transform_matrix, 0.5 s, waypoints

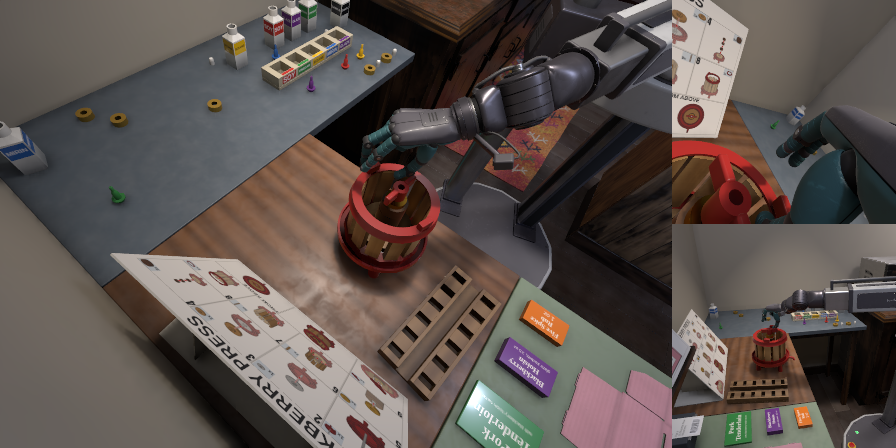R 544 -514 216, 13 -33 -93, 33 -87 36, 55, tips 14 14 121, 23 84 123, 6 84 123, -8 32 78, -18 32 70. Base. Camera 951 -508 641, -53 -9 -85, -33 94 10
matrix: 0.934 0.334 0.131 0.544 0.358 -0.873 -0.331 -0.514 0.004 0.356 -0.935 0.216; gripper: 0.055; thumb: 0.014 0.014 0.121; index: 0.023 0.084 0.123; middle: 0.006 0.084 0.123; ring: -0.008 0.032 0.078; little: -0.018 0.032 0.070
base: 0.000 0.000 0.000

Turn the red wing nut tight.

matrix: 0.933 0.335 0.129 0.593 0.359 -0.872 -0.332 -0.487 0.001 0.357 -0.934 0.214; gripper: 0.060; thumb: 0.014 0.009 0.122; ring: -0.009 0.032 0.077
